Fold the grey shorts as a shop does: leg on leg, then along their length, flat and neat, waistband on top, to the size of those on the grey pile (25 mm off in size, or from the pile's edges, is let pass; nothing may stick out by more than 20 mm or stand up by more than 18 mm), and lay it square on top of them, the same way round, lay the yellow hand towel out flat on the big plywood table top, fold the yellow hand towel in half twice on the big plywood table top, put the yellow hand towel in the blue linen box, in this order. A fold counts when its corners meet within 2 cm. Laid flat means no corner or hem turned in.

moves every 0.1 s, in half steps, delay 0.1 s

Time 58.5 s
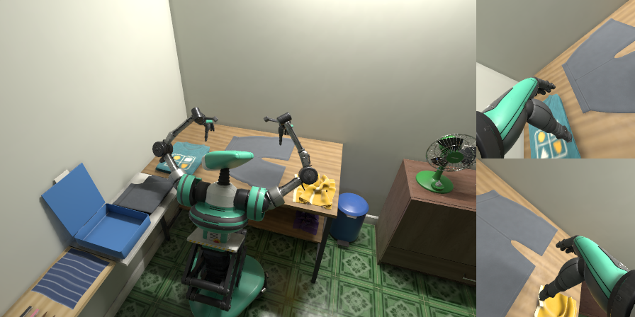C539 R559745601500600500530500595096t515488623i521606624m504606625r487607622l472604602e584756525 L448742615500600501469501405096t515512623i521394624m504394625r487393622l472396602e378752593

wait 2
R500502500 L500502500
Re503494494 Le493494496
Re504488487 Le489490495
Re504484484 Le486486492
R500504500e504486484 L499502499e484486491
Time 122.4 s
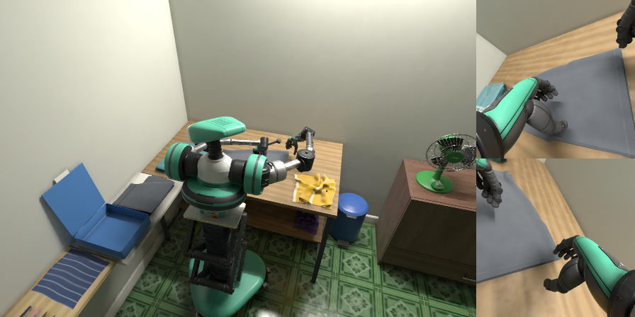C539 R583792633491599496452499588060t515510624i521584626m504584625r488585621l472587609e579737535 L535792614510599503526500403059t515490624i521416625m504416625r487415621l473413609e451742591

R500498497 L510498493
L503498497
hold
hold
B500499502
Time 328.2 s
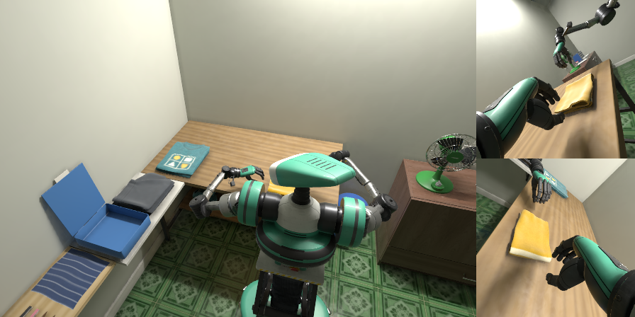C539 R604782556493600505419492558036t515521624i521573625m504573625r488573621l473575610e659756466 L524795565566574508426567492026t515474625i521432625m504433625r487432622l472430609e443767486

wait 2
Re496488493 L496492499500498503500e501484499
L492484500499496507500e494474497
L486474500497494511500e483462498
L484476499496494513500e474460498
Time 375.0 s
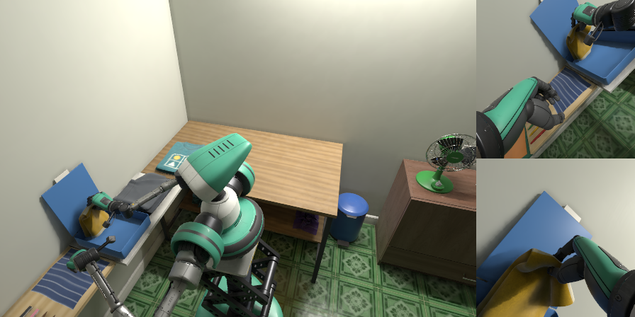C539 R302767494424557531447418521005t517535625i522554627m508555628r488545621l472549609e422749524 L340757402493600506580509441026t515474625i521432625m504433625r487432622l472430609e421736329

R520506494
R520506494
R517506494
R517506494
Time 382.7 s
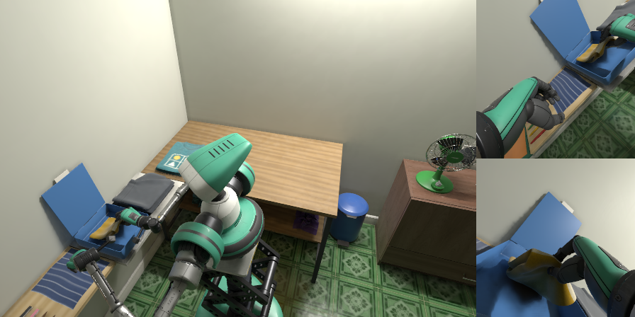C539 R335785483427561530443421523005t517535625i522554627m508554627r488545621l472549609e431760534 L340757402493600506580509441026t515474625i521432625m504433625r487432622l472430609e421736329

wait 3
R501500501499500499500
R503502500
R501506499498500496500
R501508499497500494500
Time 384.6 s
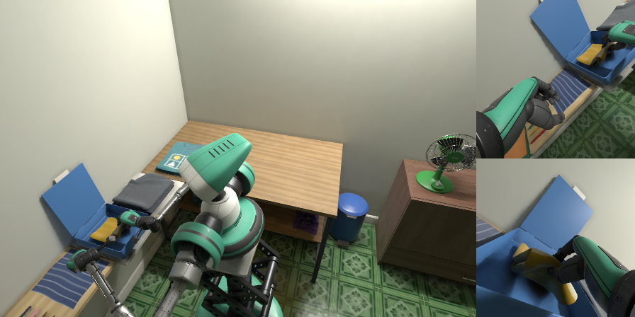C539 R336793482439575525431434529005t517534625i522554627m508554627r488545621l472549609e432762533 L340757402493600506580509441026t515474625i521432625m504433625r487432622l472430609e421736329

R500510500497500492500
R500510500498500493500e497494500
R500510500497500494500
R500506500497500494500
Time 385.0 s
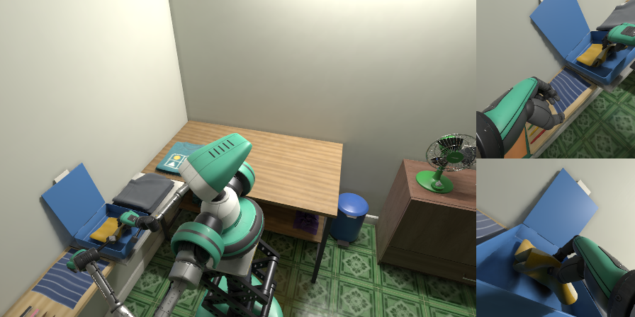C539 R336795482443579524428438531005t517534625i522554627m508554627r488545621l472549609e432761533 L340757402493600506580509441026t515474625i521432625m504433625r487432622l472430609e421736329

R500506500
hold
hold
hold
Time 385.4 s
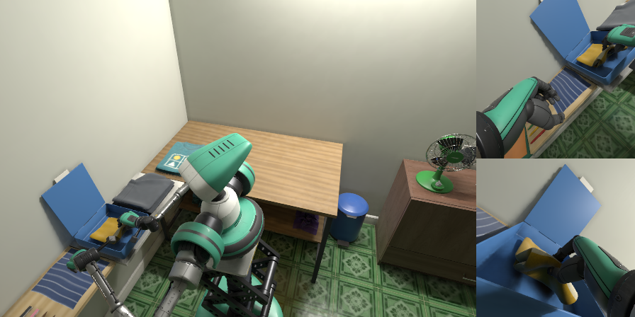C539 R336796482444580523427440531005t517534625i522554627m508554627r488545621l472549609e432762533 L340757402493600506580509441026t515474625i521432625m504433625r487432622l472430609e421736329

R500498500500500497500t503538482i497477490r501499499
R500498500498498496500t501524490i498489495m497494496r499508501l498508501
Rt499498498i499509499m497511498r498523502l498520502
R501500501498500496500t498482500i500519499m497525500r499531502l500527500
Rt499479500i500521498m499521499r500521500
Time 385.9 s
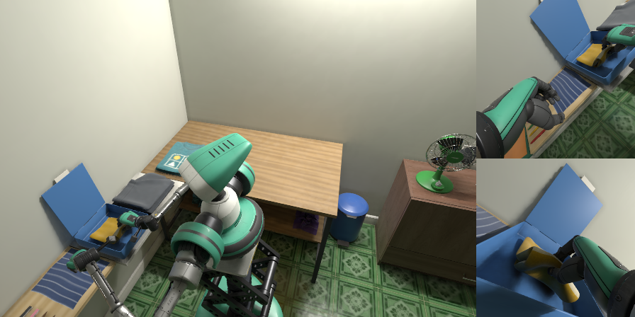C539 R336796482446581522425441531012t516534624i521560626m505561626r486560622l470563611e432761533 L340757402493600506580509441026t515474625i521432625m504433625r487432622l472430609e421736329

R500498500500500497500t500482500i500518499m499513499r502509499
R500498500498500496500t500495499i500507499m500503498r501505499l501505499
Ri500501500m500500499
R500498500497500497500t500502500i500498500m500499500l501502500
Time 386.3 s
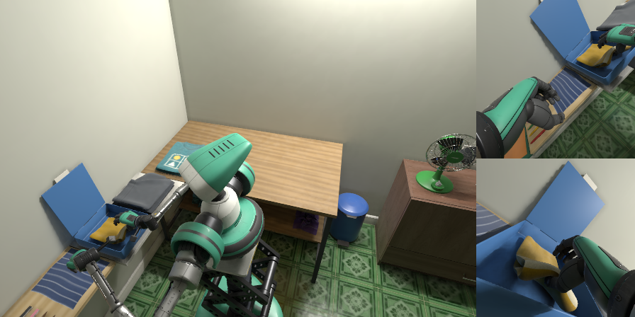C539 R336796482448583522423444532049t515515624i521579625m504578625r488577622l472579609e432761533 L340757402493600506580509441026t515474625i521432625m504433625r487432622l472430609e421736329

hold
R500500500500500497500
R501500501498500496500
R500498500498500496500
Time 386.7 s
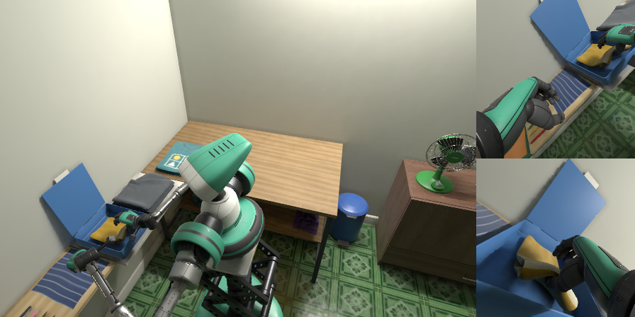C539 R336796482450584521422446532047t515516624i521577625m504577625r487578621l472580609e432761534 L340757402493600506580509441026t515474625i521432625m504433625r487432622l472430609e421736329

R500498500
R503498500500500497500
R507498498
R508496497499500499500
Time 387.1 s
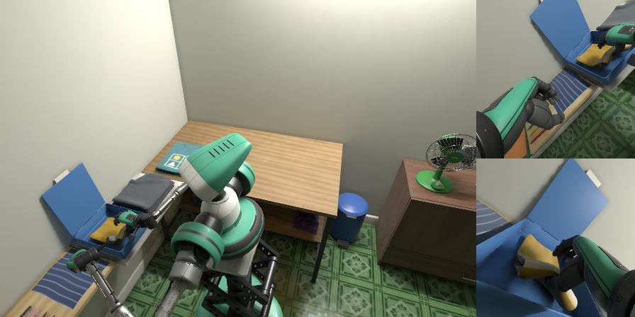C539 R337796482452585520421447532047t515516624i521577625m504577625r487578621l472580609e431761534 L340757402493600506580509441026t515474625i521432625m504433625r487432622l472430609e421736329

R511496497497500497500
R515492495498500496500
R517490494498500496500
R515490495498500496500
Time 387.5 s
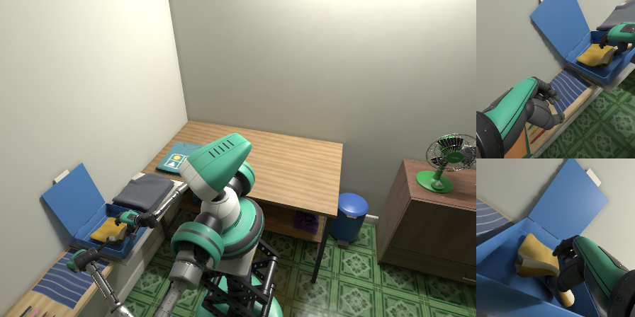C539 R340795481454586519420450533046t515516624i521577625m504577625r487578621l472580609e432761535 L340757402493600506580509441026t515474625i521432625m504433625r487432622l472430609e421736329

R515490495498500496500
R515490495
R515488495e497492506
R514486494
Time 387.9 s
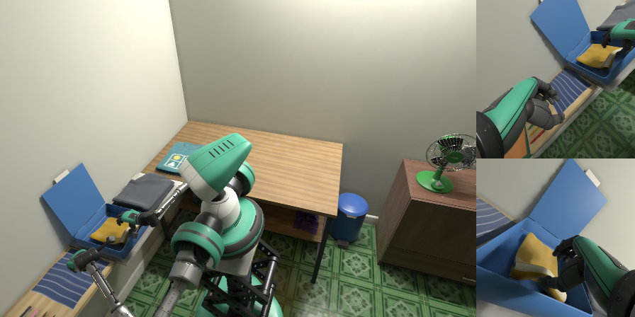C539 R343793480455588518419452533046t515516624i521577625m504577625r487578621l472580609e432760536 L340757402493600506580509441026t515474625i521432625m504433625r487432622l472430609e421736329

R514484494
R513484495
R511484497
R511484497499500499500
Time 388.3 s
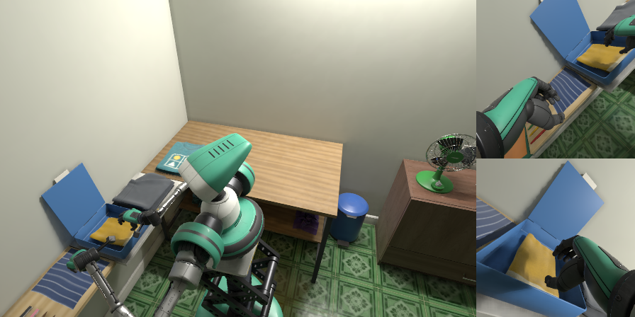C539 R346790479455588518419452533046t515516624i521577625m504577625r487578621l472580609e432759537 L340757402493600506580509441026t515474625i521432625m504433625r487432622l472430609e421736329

R511484497
R510484498500500497500
R510484498500500497500
R510482495500500497500
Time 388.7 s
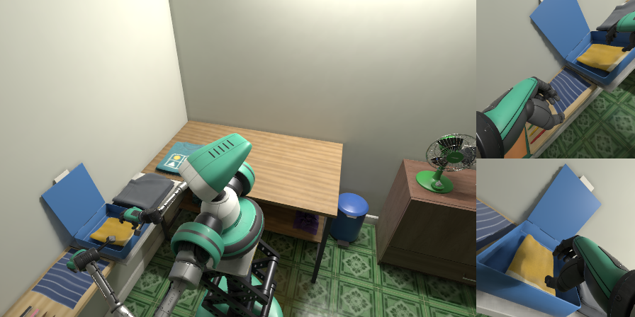C539 R348787479457588518418453533046t515516624i521577625m504577625r487578621l472580609e432758537 L340757402493600506580509441026t515474625i521432625m504433625r487432622l472430609e421736329

R510482495
R508482497499500499500
R507482498497500497500
R507480498
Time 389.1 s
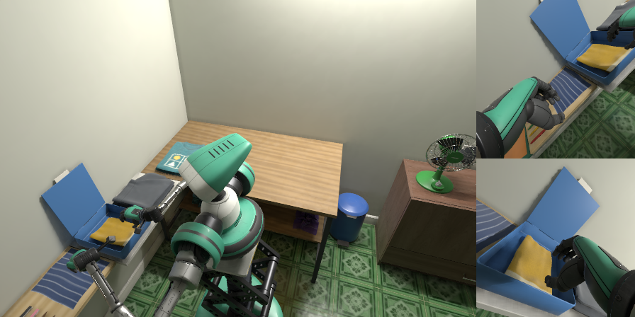C539 R350783478458589517418454534046t515516624i521577625m504577625r487578621l472580609e432757538 L340757402493600506580509441026t515474625i521432625m504433625r487432622l472430609e421736329

R508480497500500497500
R507482498e494488500
R506486497e496488502
R503490500499500499500
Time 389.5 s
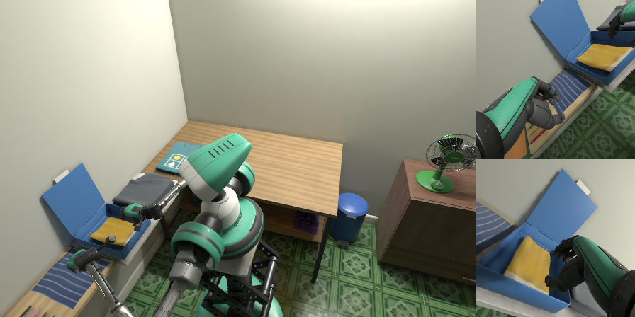C539 R351779477459590517417456534046t515516624i521577625m504577625r487578621l472580609e431755538 L340757402493600506580509441026t515474625i521432625m504433625r487432622l472430609e421736329

R501492499
hold
hold
R501498501
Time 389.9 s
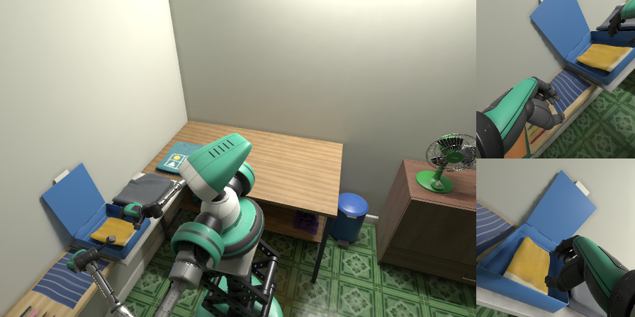C539 R352778477460590516417457534046t515516624i521577625m504577625r487578621l472580609e431755538 L340757402493600506580509441026t515474625i521432625m504433625r487432622l472430609e421736329

hold
hold
R500500500
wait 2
R504492504t500497500i500503500m500503500r500503500l500503500
R509482508500500497500t500492500i500509500m500509500r500508500l500508500
R515472514500498497500t500486500i500514500m500514500r500513500l500513498
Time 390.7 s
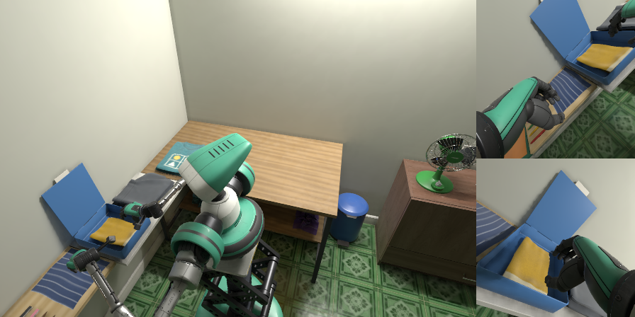C539 R352777478460590516417457534049t515515624i521579625m504579625r487580621l472582610e431755539 L340757402493600506580509441026t515474625i521432625m504433625r487432622l472430609e421736329

R519466518500498497500t500483500i500515500m500517500r500515500l500514496
R525458526498498496500t500484500i500513501m500517500r500517500l500512495
R528452532498498496500t500485498i500514499m500515500r500515500l500509496
R529454539498496496500l500507496e522478538
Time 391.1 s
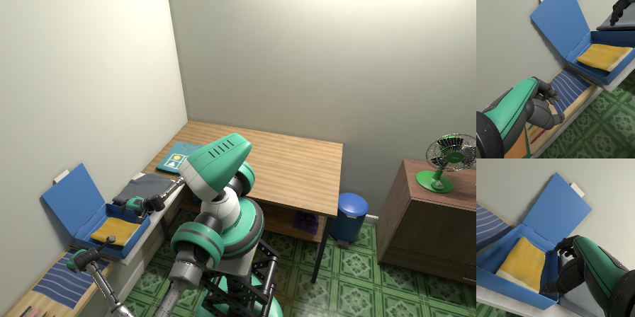C539 R357769483462591515415459533090t515494625i521599626m504600625r487600622l472599605e434752544 L340757402493600506580509441026t515474625i521432625m504433625r487432622l472430609e421736329

R529462539497496494500e527478539
R528472540498498493500
R529478542498498493500
R529484544498496493500
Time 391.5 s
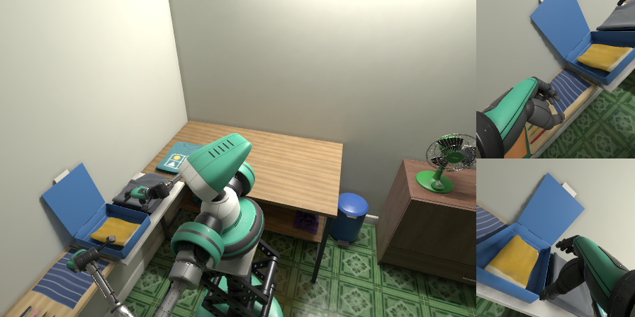C539 R363762491465593513413463531096t515488623i521605624m504606625r487606622l473602603e440748552 L340757402493600506580509441026t515474625i521432625m504433625r487432622l472430609e421736329

R528486546498496493500
R528488549498496493500
R530490550498496493500
R531490552497496492500e553484537
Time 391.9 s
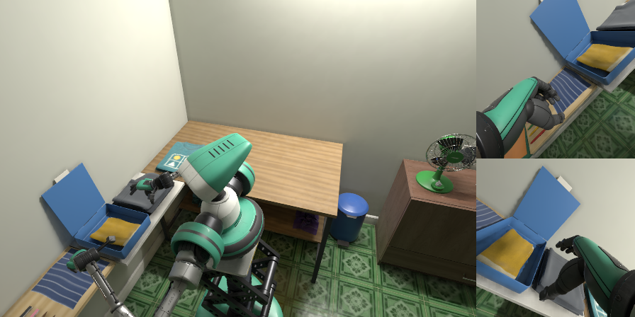C539 R369759501469595511410468529096t515488623i521605624m504606625r487606622l473603603e450747560 L340757402493600506580509441026t515474625i521432625m504433625r487432622l472430609e421736329

R530490553497498492500e556482537
R530490556498498493500
R530492556498496493500
R530494559497496494500
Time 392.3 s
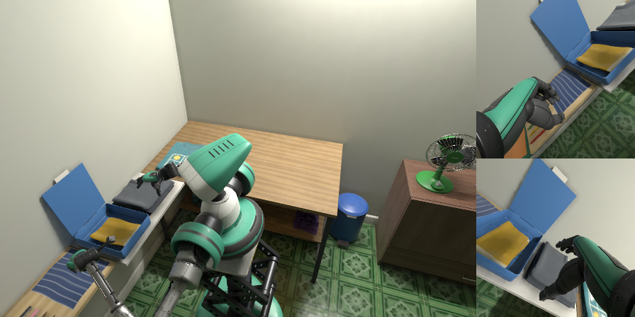C539 R375757513474596509408473528096t515488623i521605624m504606625r487606622l473603603e463744567 L340757402493600506580509441026t515474625i521432625m504433625r487432622l472430609e421736329

R528494560496496493500
R526496554498498493500
R522498546500498494500
R516500535498498496500
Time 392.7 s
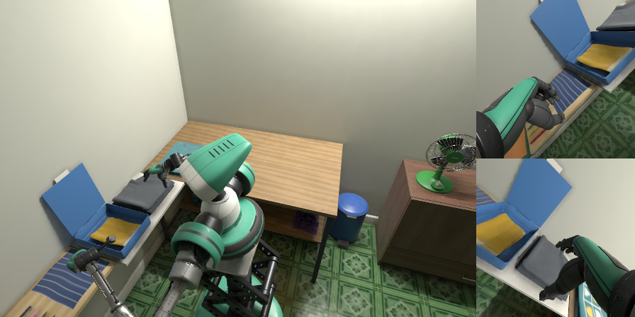C539 R381757525479597506406478526096t515488623i521605624m504606625r487606622l473603603e476741572 L340757402493600506580509441026t515474625i521432625m504433625r487432622l472430609e421736329

R512498525
R506498514
hold
hold
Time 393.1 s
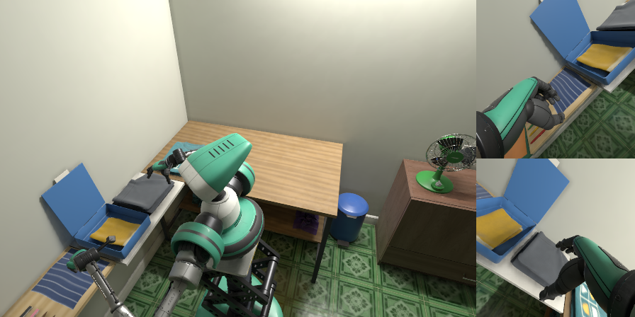C539 R383756529480598505406479525096t515488623i521605624m504606625r487606622l473603603e480739572 L340757402493600506580509441026t515474625i521432625m504433625r487432622l472430609e421736329

hold
hold
hold
hold
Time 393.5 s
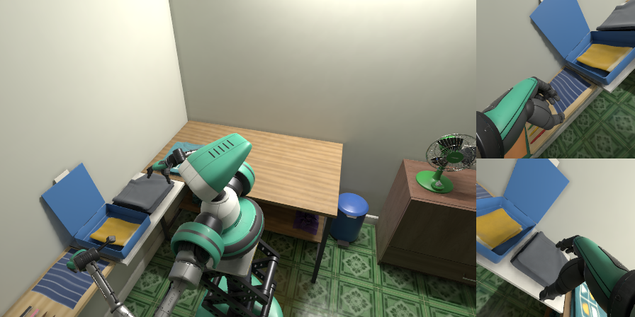C539 R383756529480598506406479525096t515488623i521605624m504606625r487606622l473603603e480739572 L340757402493600506580509441026t515474625i521432625m504433625r487432622l472430609e421736329

hold
hold
hold
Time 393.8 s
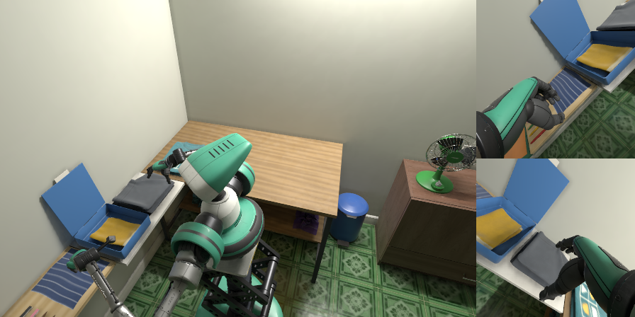C539 R383756529480598506406479525096t515488623i521605624m504606625r487606622l472603603e480739572 L340757402493600506580509441026t515474625i521432625m504433625r487432622l472430609e421736329

hold
hold
hold
hold
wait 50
done
